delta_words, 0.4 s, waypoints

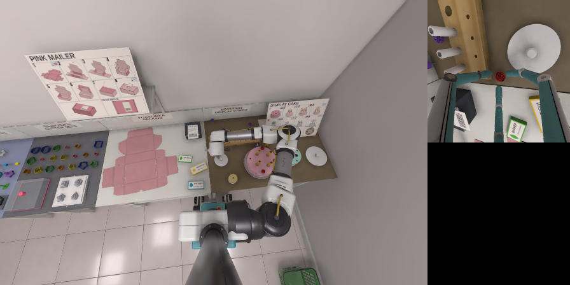R -6 1062 423, -7 94 35, -49 27 -83, 35, tips 0 -24 199, 21 12 200, -21 13 200. Base. Camera 1111, 0 91 42, 100 0 0

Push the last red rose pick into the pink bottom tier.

R right 2 down 2 near 1 tipaway 8 ccw 16 tipright 2 close 1i500500499m500500499 B500500500
